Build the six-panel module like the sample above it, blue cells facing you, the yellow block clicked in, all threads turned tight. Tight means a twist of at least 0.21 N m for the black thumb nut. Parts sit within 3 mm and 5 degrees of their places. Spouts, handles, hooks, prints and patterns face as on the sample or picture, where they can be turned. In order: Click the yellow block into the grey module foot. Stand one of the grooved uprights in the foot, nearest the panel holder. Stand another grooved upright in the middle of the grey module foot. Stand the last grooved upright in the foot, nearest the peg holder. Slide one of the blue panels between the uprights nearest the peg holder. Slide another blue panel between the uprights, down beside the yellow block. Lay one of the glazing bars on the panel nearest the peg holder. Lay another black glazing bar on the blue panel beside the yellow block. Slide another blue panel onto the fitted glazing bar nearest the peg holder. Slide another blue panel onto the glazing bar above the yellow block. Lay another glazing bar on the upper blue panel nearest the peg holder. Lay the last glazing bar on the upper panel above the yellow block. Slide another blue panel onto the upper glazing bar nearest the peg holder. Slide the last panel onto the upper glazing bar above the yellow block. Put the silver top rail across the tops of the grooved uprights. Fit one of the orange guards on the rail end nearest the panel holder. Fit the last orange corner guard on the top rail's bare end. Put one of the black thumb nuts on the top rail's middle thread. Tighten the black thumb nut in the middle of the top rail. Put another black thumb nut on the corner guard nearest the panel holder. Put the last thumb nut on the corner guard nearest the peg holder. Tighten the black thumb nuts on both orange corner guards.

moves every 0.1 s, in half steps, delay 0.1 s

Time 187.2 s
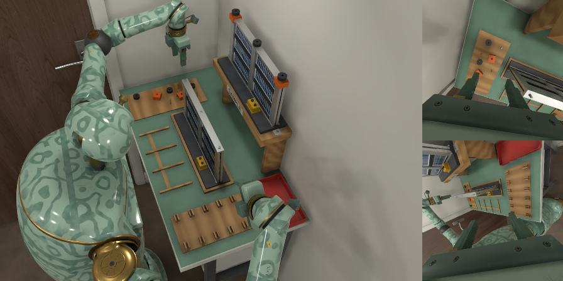C552 R520734388475571565526570434069e510722289 L469764555498600500551501414058e405719527

L498606501
L499610498
L500608500
L500606500
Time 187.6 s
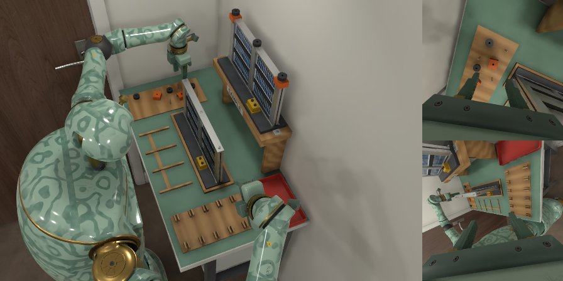C552 R520734388475571565526570434069e510722289 L469789556497600501553502415058e404726527

L499592498
L499564498
L499536498
hold
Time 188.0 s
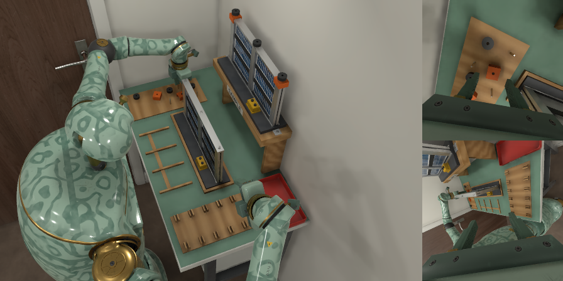C552 R520734388475571565526570434069e510722289 L469804556497600501552502415058e406729528

hold
L500498500
hold
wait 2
L500512500
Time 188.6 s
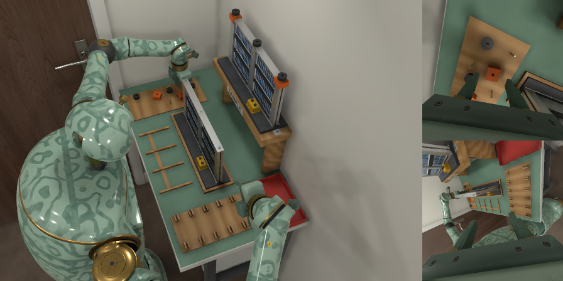C552 R520734388475571565526570434069e510722289 L469804556498600501552502415058e406730528

L500528500
L500536500
L499536498
L499528498
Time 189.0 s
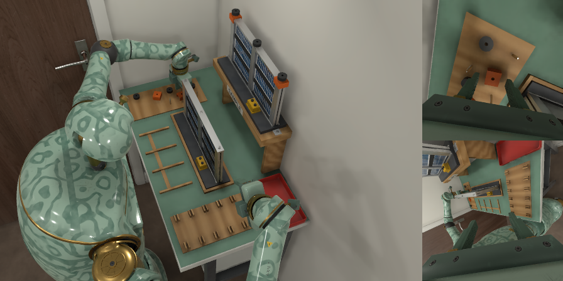C552 R520734388475571565526570434069e510722289 L469811556497600501552502415058e408731528

L500518500
L498508501
hold
hold
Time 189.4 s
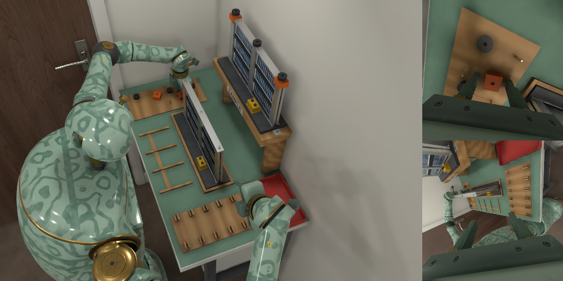C552 R520734388475571565526570434069e510722289 L469813556498600501552502415058e409732528

L500498500500500500469
hold
hold
hold
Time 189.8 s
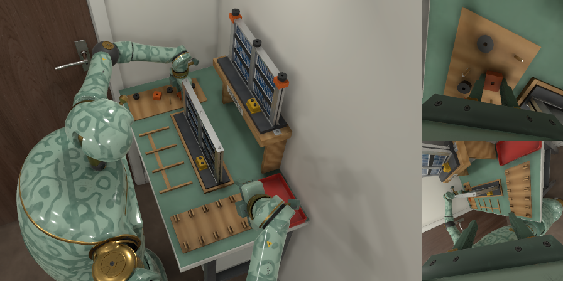C552 R520734388475571565526570434069e510722289 L469813556497600501552502415032e409732528

L500494500
L500468500501502497500
L499438498501506497500
L499410498500516500500
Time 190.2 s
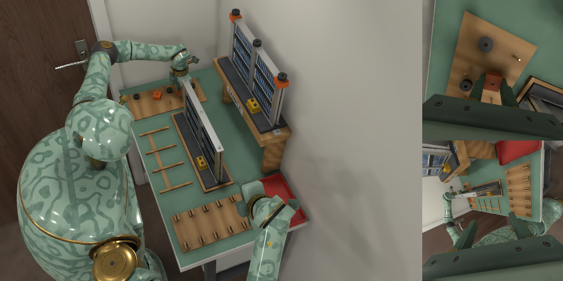C552 R520734388475571565526570434069e510722289 L469807556499600502550502414032e406730528

L497394499500526500500
L500388500500532500500e485474500
L498390501500534500500e494474501
L500388500502534499500e498476501
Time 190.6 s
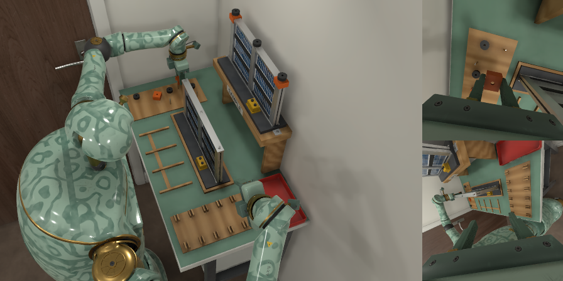C552 R520734388475571565526570434069e510722289 L469784556500600502531502405032e402726527

L499390498502534499500e504478498
L501394493502536499500e510474498
L505406482500536500500e512470497
L514428463502534499500
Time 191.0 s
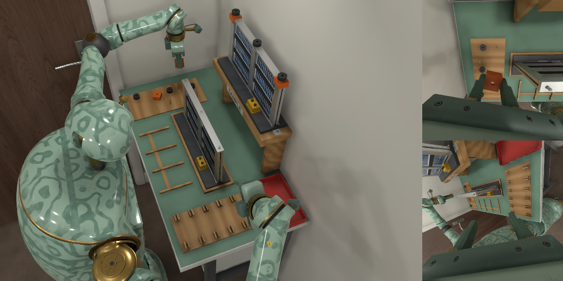C552 R520734388475571565526570434069e510722289 L470763554502600502506502400032e403721527

L521452440502534499500
L528476417502536499500
L533490402502536499500
L537500396502534499500
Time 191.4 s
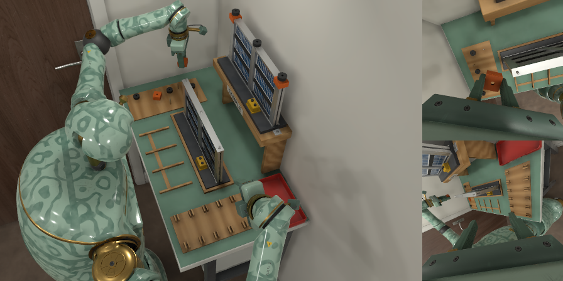C552 R520734388475571565526570434069e510722289 L475756541503600503484504401032e404718527

L538500393502534499500
L538500393500534500500
L536500394499534498500
L538502393501534497500e543476494
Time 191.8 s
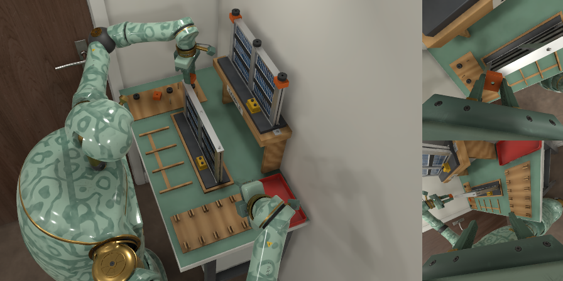C552 R520734388475571565526570434069e510722289 L484756517504600504457506410032e412715526

L538500393501534497500
L538500393502534499500
L538500393502534499500
L538502393502534499500
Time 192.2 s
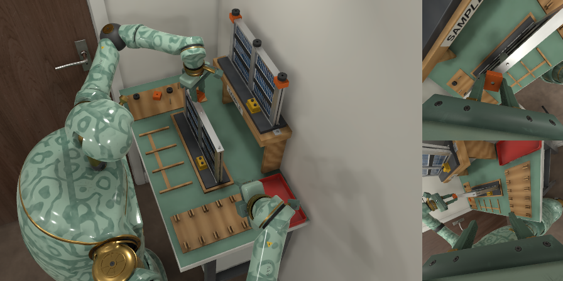C552 R520734388475571565526570434069e510722289 L492756494506600505436508423032e424710523

L538500393501534497500
L539500392501534497500
L538502393502536499500
L538502393502536499500
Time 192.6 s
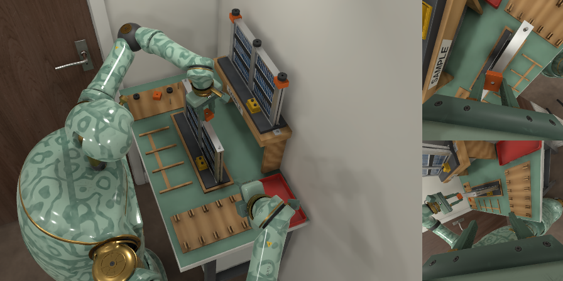C552 R520734388475571565526570434069e510722289 L500756472508599506419510442032e441705516

L538502395502534499500
L535508403502530499500
L528514417501526497500
L517510451
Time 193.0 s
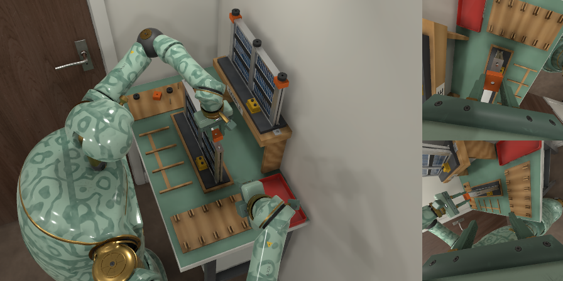C552 R520734388475571565526570434069e510722289 L507758452510599506408511462032e457703506

L505504482499506498500
hold
hold
hold
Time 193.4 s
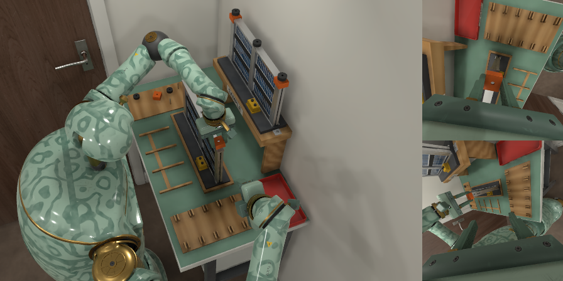C552 R520734388475571565526570434069e510722289 L508758450511599505407512465032e458703505

L501506497
L501512497
L498518496503500501500
L498522496
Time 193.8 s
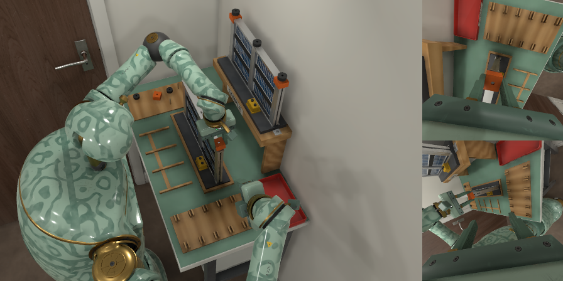C552 R520734388475571565526570434069e510722289 L508761450510599506407512465032e459704504

L501518497
L502510499
L501504502
L500504500499500503500
